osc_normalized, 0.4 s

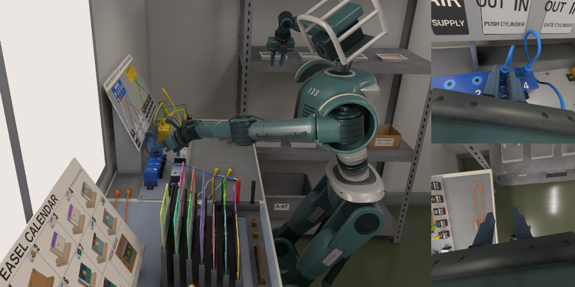R 178 -519 355, 8 -34 -94, -98 -17 -2, 32. L 676 -139 90, 82 -25 -52, -31 -95 -3, 14. Base. Camera 401 1388 807, 2 -91 -41, -100 -3 2

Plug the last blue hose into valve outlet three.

[0.000, 0.000, 0.000, 0.000, 0.000, 0.000, 0.42, -0.003, 0.005, -0.054, 0.000, 0.000, 0.000, 0.88, 0.000, 0.000, 0.000]
